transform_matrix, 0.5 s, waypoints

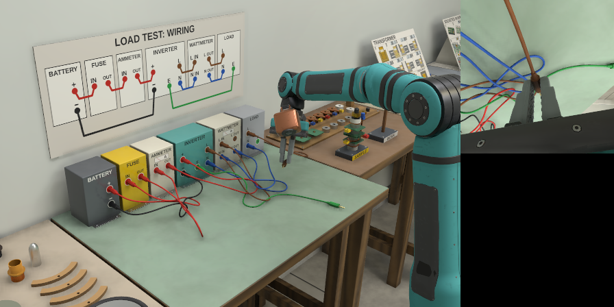R 570 -321 87, -6 39 -92, -99 -14 1, 11. Camera 106 1005 742, 40 -82 -42, -90 -44 0
matrix: 0.123 -0.990 -0.063 0.570 -0.911 -0.137 0.388 -0.321 -0.393 0.010 -0.920 0.087; gripper: 0.011

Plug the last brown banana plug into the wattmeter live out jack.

matrix: -0.621 -0.749 0.229 0.630 -0.701 0.662 0.266 -0.341 -0.351 0.005 -0.936 0.103; gripper: 0.000
